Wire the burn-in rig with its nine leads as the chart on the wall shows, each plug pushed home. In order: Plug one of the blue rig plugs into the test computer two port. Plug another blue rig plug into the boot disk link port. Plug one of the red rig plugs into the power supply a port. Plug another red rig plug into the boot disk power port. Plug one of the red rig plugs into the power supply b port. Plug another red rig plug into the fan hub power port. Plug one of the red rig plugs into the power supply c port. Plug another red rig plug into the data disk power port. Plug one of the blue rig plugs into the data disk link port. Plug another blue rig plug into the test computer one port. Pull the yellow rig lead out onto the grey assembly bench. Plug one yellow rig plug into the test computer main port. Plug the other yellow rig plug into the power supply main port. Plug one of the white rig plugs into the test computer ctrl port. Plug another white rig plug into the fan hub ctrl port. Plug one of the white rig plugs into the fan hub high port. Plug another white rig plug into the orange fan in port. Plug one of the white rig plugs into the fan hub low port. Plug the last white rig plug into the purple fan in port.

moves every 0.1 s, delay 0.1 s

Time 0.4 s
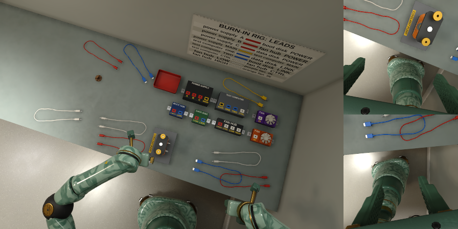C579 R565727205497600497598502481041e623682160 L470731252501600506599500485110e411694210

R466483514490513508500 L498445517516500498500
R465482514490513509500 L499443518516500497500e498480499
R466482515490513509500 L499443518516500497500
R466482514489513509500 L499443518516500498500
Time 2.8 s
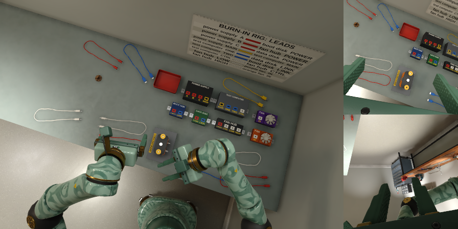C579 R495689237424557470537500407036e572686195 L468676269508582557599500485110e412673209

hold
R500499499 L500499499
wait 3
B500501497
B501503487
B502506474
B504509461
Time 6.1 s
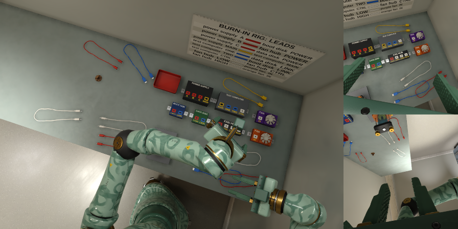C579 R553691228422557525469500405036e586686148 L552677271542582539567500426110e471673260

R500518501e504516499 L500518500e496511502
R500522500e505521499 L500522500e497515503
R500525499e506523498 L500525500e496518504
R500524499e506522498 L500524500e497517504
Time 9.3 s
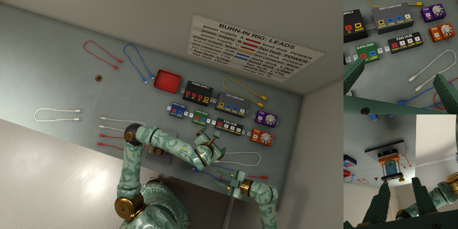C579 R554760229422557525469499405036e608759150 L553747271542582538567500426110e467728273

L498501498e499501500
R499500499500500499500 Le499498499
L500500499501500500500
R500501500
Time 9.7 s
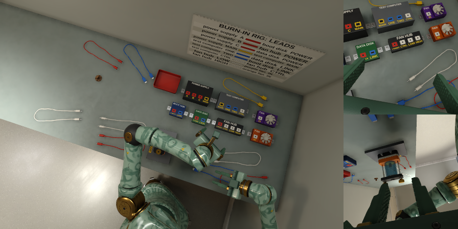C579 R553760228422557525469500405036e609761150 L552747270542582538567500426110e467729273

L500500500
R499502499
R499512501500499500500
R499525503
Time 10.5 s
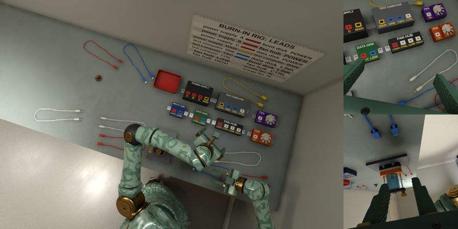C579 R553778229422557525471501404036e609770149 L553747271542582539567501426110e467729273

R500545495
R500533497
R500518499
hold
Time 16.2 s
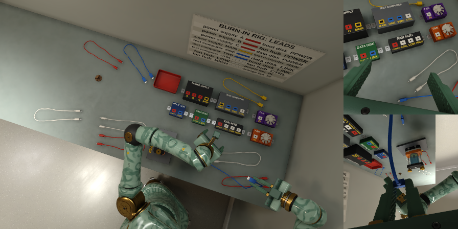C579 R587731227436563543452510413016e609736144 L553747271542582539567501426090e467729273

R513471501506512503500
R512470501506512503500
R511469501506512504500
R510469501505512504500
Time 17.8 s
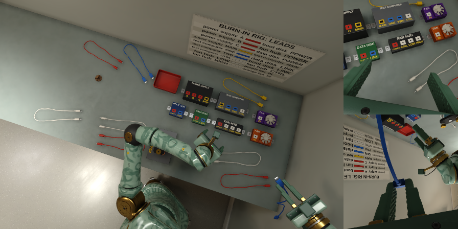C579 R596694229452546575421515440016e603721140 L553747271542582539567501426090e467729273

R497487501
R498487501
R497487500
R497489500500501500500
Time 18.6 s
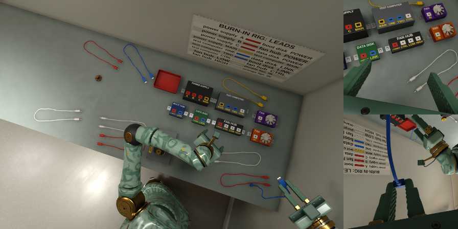C579 R594686230453546576420515441016e597714144 L553747271542582539567501426090e467729273

hold
hold
L500501499500501500500
L501504497499504502500
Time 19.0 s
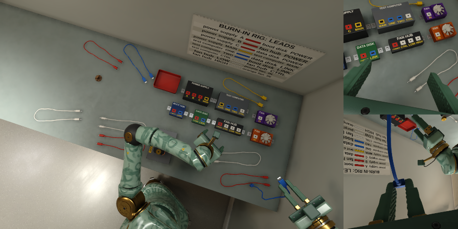C579 R594686230453546576420515441016e596714144 L553747271542582539567501426090e467729273

L503509495499508505500e502500500
L506515493499513508500e505501500
L507519491499517510500e507502500
L509524488498522511500e509503500
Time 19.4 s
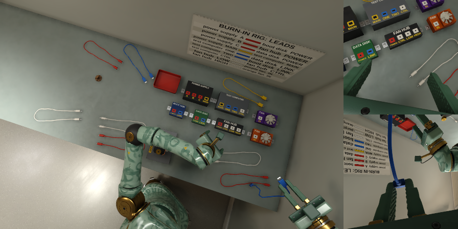C579 R594686230453545576420515441016e597714144 L554752269540586532556505417090e468729273

L510527486497526511500e511504500
L510529484496529511500e510504500
L511530483496531510500e511505500
L511530483496533509500e513507500
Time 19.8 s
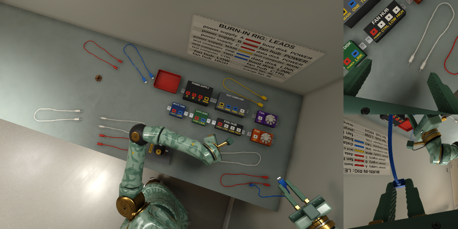C579 R594686230453546576420515441016e597714144 L559764263534593514520507402090e472731273

L511531482495534507500e513507499
L511530482495534504500e512507500
L512527483495533501500e512506499
L511526485495531499500e513507499
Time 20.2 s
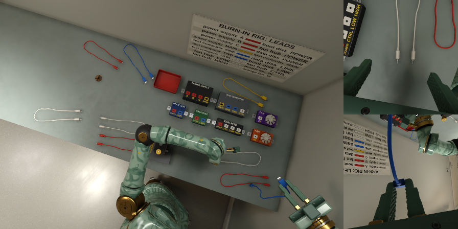C579 R594686230453546576420515441016e597714144 L564777256528596493472501404090e478734273

L511523487495529497500e512507499
L510521488496526496500e511507499
L509518490497522495500e508505499
L508515492497518495500e507505499
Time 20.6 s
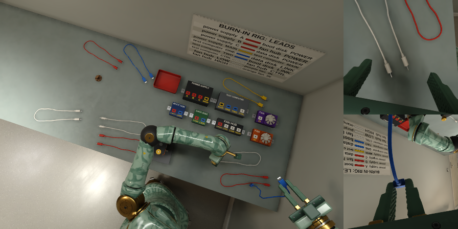C579 R594686230453546576420515441016e597714144 L569786251525594476437497422090e483736272

L506512494498515495500e505506500
L504509496499511496500e503504500
L503505497499507497500e501502500
L502501499e500501500
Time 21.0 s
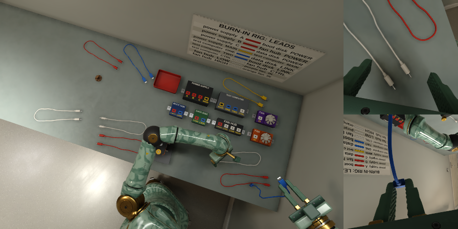C579 R594686230453546576420515441016e597714144 L571791249525592469423499436090e486739272

L500500499500501499500
hold
hold
hold
L508504493499499499460
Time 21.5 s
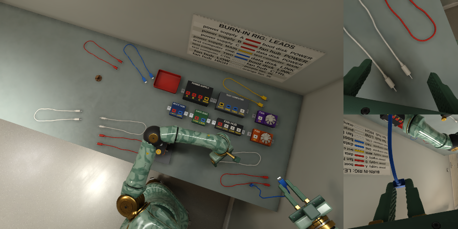C579 R594686230453546576420515441016e596714144 L572792248526591468422500438090e486739272

L518509486498497498460
L528514478497495497460
L534515473496494495489e525510491
L538516469495494494500e528510488
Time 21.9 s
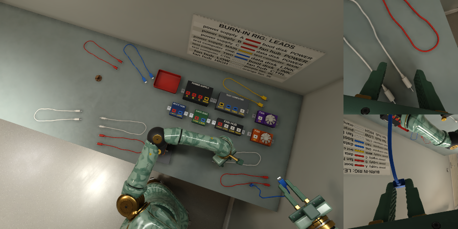C579 R594686230453546576420515442016e596714144 L578795244529590467424500435045e491741271

L539514468495494494500
L538514468496495496500
L537512468497496497500
L535510469498497498500
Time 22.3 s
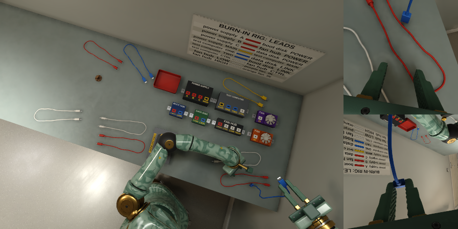C579 R594686230453546576420515441016e597714144 L594802231537585464430501429043e503746265

L531508471e529506476
L524506476
L518504482
L512502488500500499500
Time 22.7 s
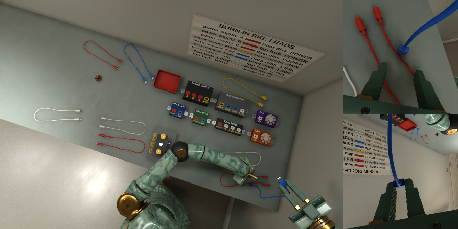C579 R594686230453546576420515441016e596714144 L607805220539584463431500427043e516750255

L508500492
L504499496
hold
hold
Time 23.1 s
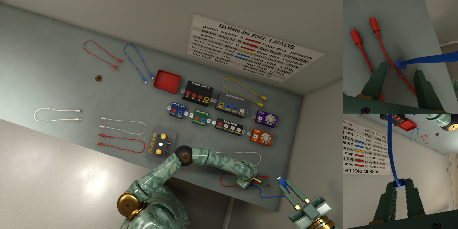C579 R594686230453546576420515441016e596714144 L611806216540584463431500427043e519751252

hold
L503503498504501502500
L505505496507502505460
L504504496505502504460
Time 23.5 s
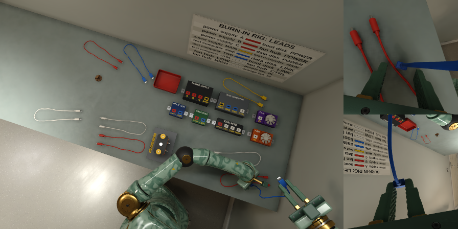C579 R594686230453546576420515441016e596714144 L612807216538586465430502428042e520751250

L501501499502501502471
L499500501
hold
hold
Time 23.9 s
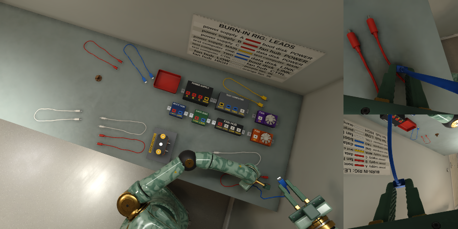C579 R594686230453546576420515441016e596714144 L613808215535588467429501429016e523751247

hold
hold
hold
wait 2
R499504499500498497500 L500488500
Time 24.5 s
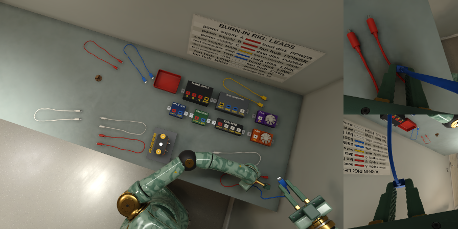C579 R594686230453546576420515441016e596714144 L613808215535588467429501429016e523751247

R498509498499495493500 L499475502501499500500
R497515497498492488500 L497462511501494501500e494473501
R495518496497491485500 L494459522502489503500
R495520496497490483500 L491463531502485504500
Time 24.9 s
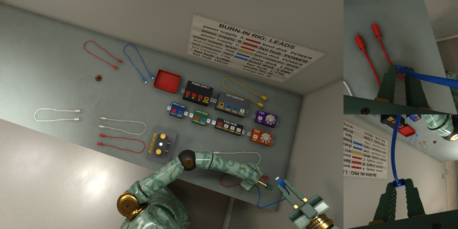C579 R594690229453551572426522437016e596714144 L612799217535588469432502427016e522745247

R497521496497490483500 L490473534503483505500
R497521496496490483500 L489478534503482505500e488487508
R497520495496490483500 L488480533502482504500e487486508
R497519495497490483500 L486480533502482503500e484483508
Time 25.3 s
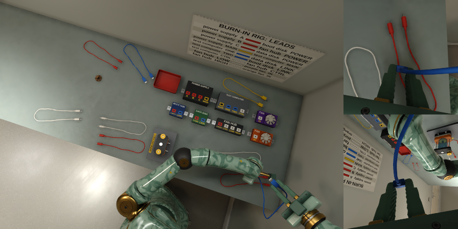C579 R593699228457564563442535426016e596713144 L608787230535592481451501413016e517736249

R497519496497490484500 L485479532502482502500
R498520496497490484500 L485479530502481502500
R497520496497490484500 L484479530502481502500
R498520496497490483500 L483479529502481501500
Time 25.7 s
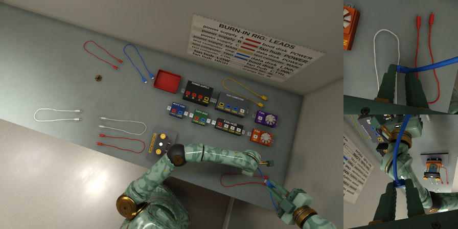C579 R592707227465576555463543417016e596713143 L602778244536593492475502403016e511729252

R498519496497490483500 L483478528502481501500
R498519496497490483500 L482479527502481500500
R498519496497490484500 L481479526501481500500
R499519496497490484500 L480479524501482499500
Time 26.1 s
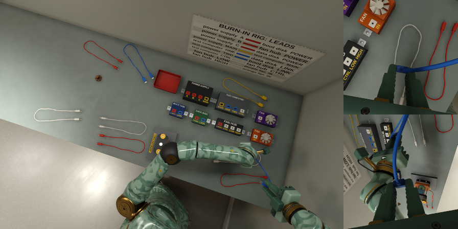C579 R591716225478585548487546412016e597713141 L595770256536593504503504400016e504721254

R499518496497490483500 L479478523501482499500
R499518496497490483500 L479478523501481498500
R498518496496490484500 L478479522501481498500e481489503
R498518497497490484500 L478479521501482497500e480493506
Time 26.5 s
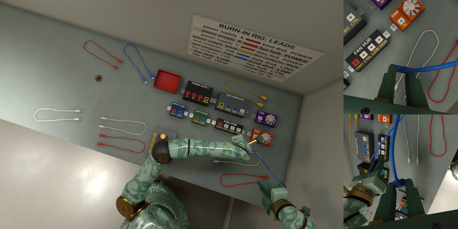C579 R591725224494591541513542410016e599713139 L586760267535592516533504406016e494714255

R499518498497490483500 L477479520500482497500e480494506
R499517497497490483500 L476480519500481496500e480492505
R499517497497490484500 L477480517500482496500e481494505
R498517497497490484500 L480484514500485497500e484496504
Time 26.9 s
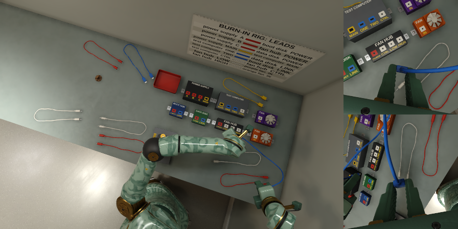C579 R591732223509592538532533411016e599713138 L578753274534591524554502416016e487712257

R499518497497490484500 L485488510500489498500
R499517497497490483500e502502498 L492494505501494499500
R499517497497490483500 L497497501
R499517498497490484500
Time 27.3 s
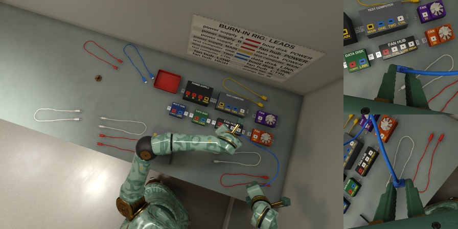C579 R591739222525590537551520417016e600713136 L571748279533590530567500426016e482710258

R499516498497490485500
R498513498498492487500
R498509498499494490500
R499505499499497494500
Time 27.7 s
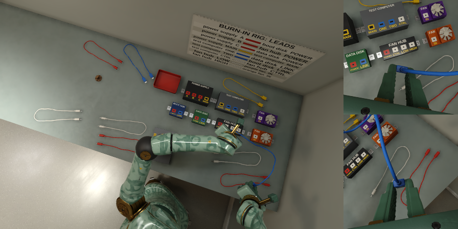C579 R591746221539584538565504424016e600713136 L571748279533589530567500426016e482710258

hold
hold
hold
B501499503
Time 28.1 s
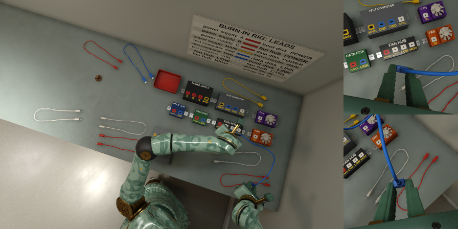C579 R591747221542582538567500426016e600713136 L571748279533589530567500426016e482710258

B503496513
B506492528
B509488543
B512485555
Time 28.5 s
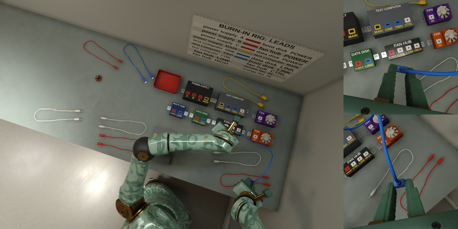C579 R589747226540582540571500429016e602713140 L566748283531589532571501429016e480710258

B514483565
B516481572
B517480576
B517480577
